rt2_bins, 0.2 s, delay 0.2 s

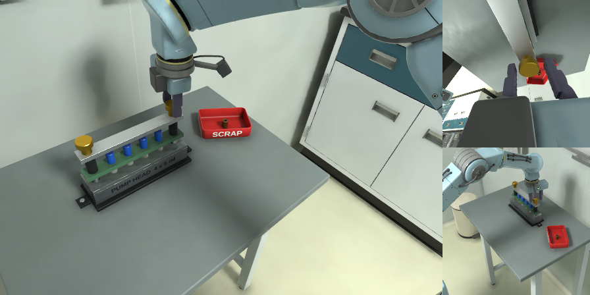R 707 55 150, 0 0 -100, 98 -21 0, 42. Camera 297 335 527, 50 -52 -69, -65 -75 8

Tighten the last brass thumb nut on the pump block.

0 131 124 129 128 128 206 108
